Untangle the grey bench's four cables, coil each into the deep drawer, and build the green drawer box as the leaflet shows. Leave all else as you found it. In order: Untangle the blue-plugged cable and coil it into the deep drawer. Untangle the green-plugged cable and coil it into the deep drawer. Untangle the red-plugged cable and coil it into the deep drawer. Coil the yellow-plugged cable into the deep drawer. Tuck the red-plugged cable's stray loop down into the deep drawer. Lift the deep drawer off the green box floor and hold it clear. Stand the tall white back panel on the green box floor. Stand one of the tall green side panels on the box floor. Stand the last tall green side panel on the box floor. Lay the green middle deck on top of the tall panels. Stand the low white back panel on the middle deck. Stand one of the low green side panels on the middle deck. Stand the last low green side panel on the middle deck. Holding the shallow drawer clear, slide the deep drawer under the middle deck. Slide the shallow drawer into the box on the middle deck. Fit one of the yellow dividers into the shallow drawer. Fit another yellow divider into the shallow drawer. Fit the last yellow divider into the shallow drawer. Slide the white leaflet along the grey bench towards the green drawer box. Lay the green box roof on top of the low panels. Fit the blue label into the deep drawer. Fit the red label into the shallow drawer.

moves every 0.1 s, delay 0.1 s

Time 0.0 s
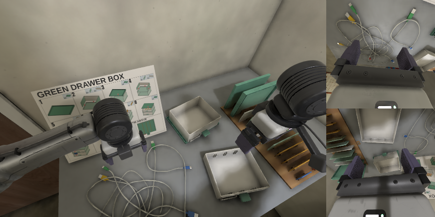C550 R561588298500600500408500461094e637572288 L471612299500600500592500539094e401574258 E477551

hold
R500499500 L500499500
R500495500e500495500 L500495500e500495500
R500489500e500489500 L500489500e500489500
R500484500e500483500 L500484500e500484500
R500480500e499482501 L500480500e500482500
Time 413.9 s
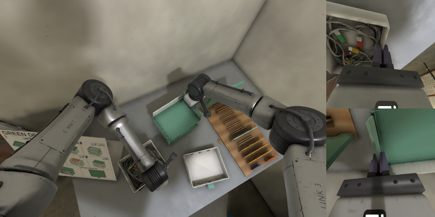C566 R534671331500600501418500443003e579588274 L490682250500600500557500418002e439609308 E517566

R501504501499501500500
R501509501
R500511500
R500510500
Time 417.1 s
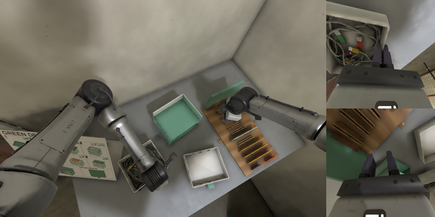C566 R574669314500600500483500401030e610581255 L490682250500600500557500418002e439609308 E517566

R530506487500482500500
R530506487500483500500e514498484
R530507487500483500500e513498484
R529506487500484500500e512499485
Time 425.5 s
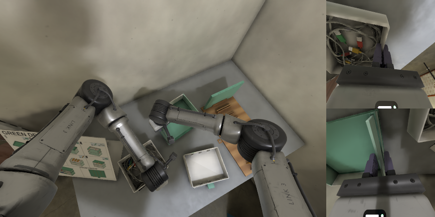C566 R495676305501600500418501443019e566606272 L490682250500600500557500418002e439609308 E517566

R500485500
R502474498500499500500
R507468492500496500500e515480504
R513471485500492500500
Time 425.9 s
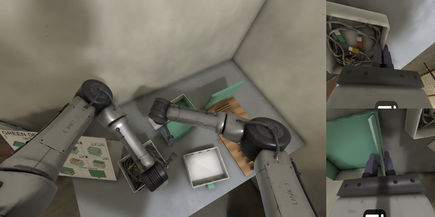C566 R495670304501600500418501443019e568603272 L490682250500600500557500418002e439609308 E517566

R520487476499487500500
R525502468499483500500
R527508465500482500500
R527508466500482500500
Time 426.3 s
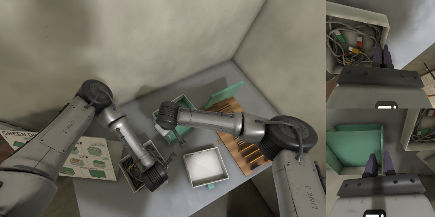C566 R503663295500600500430500429019e579598270 L490682250500600500557500418002e439609308 E517566

R527507467499482500500
R527507467499482500500e527495486
R527508467500482500500e526494486
R527508467500482500500
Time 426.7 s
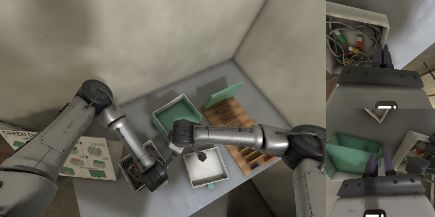C566 R515666280500600500452500412019e592597264 L490682250500600500557500418002e439609308 E517566

R527507466499482500500
R527507467499483500500
R527508467500483500500
R527508467500482500500
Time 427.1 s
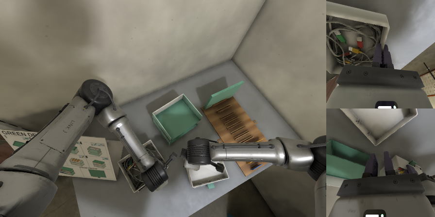C566 R529671264500600500478500402019e605596255 L492683248500600500557500418002e441610306 E517566

R526507467499482500500
R525506470499484499500
R521506475500487500500
R517508479500489500500e515504478
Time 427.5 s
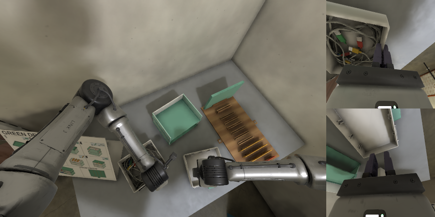C566 R541674249500600500504500400019e615595245 L492683248501600500557500418002e441610306 E517566

R516517479500489500500e513512475
R514524481500490500500e511518473
R509524489e505520478
R503520497500498500500e500515489
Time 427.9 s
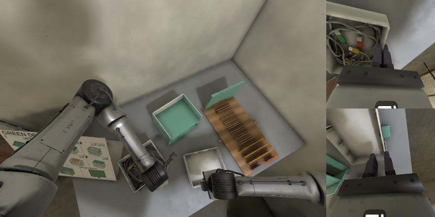C566 R546679242500600500520500402019e619598236 L490682250500600500557500418002e439609308 E517566

R501511500
hold
hold
hold
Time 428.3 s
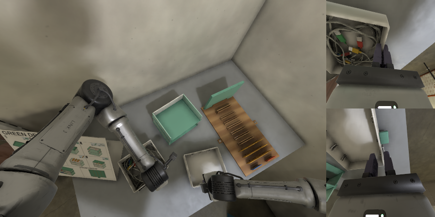C566 R547685241500600500522500403019e620602233 L490682250500600500557500418002e439609308 E517566

hold
R498506501500501499500
R497512501
R497516500500501500500
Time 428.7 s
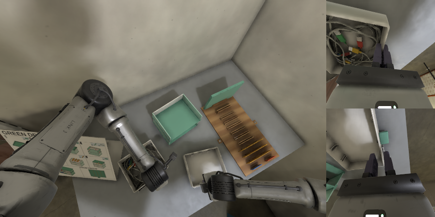C566 R547686241500600500522500402019e619603233 L491682250500600500557500418002e439609308 E517566

R499517500
R500516500
R500513500
R500507500
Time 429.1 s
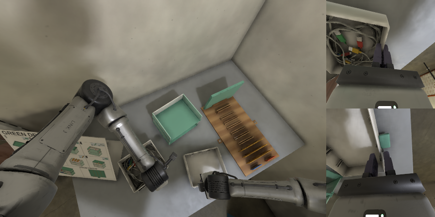C566 R546693241500600500521500402019e617607233 L490682250500600500557500418002e439609308 E517566

R500502500
hold
R500500500500500500481
hold
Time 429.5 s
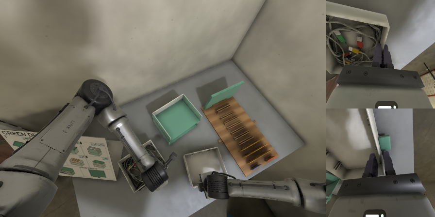C566 R546695241500600500521500402019e616608233 L490682250500600500557500418002e439609308 E517566

hold
hold
hold
hold
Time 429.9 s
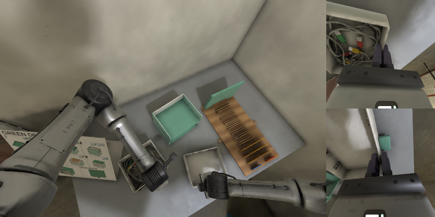C566 R546695241500600500521500402006e616608233 L490682250500600500557500418002e439609308 E517566

hold
hold
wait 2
R501489501 L511500496
R502478502 L523501491
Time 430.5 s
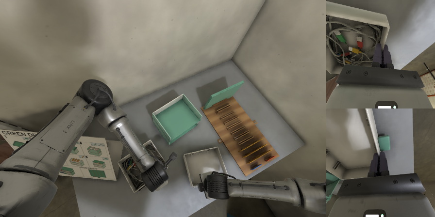C566 R546694241500600500521500402002e616608233 L491682250500600500557500418002e439609308 E517566

R508476508500499500500 L535502489e533507491
R514481516500497500500 L540503490500499500500e537506489
R520486526500495500500 L542503494e536505488
R526490532500493500500 L541503497e532503489
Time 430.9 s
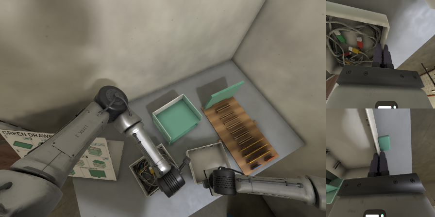C566 R550685246500600499524499403002e620601233 L506684246500600500558500418002e452612304 E517566

R528491534501493500500 L537502501501499500500e527501490
R528491534501494500500e508481497 L533502504e522500491
R527492534501494500500e507488494 L535503507e522499491
R528492535501493500500e505488497 L539503510500499500500e524499490
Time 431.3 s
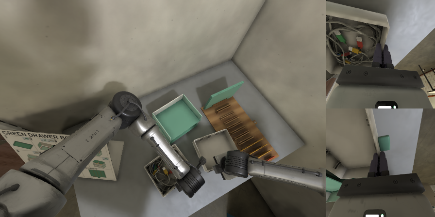C566 R562681261500600500534500406002e624590233 L522685246500600500559500419002e464613299 E517566

R528491534500493499500 L541503512e524498489
R527491533500494499500 L541503514e524498488
R524493529501494500500 L540503518501499501500e523497488
R521494526501495500500 L538503521e521497488
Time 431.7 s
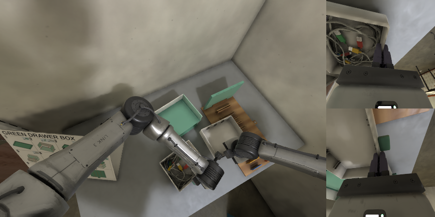C566 R574678275501600500543499410002e625584234 L540687252500600500560500420002e474613294 E517566

R522493528501495500500 L535503526500499500500e519497489
R525492532500494500500 L530503530e514496492
R527492533500494500500 L520502532501499500500e508496496
R526492532501494500500 L511501530e503496500
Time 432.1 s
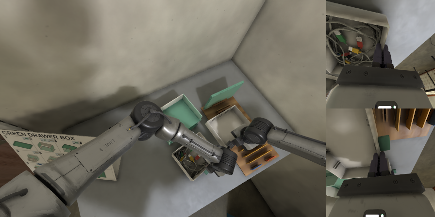C566 R584675288500600500551500414002e625580236 L554689263500600500561499421002e483612289 E517566

R521493526501495500500 L501501524
R515495519500496500500 L495500516
R508498509 L495499508
L499499503
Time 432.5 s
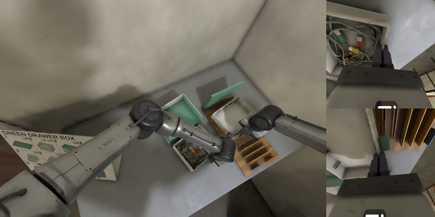C566 R593672298500600500557500418002e623579238 L555689272500600500561500421002e482611290 E517566

hold
R500500500
hold
hold
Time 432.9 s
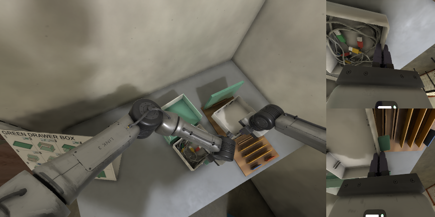C566 R593672298500600500557500418002e623579239 L555689273500600500561500421002e482610291 E517566

hold
L497499503
L495499506
L495500508
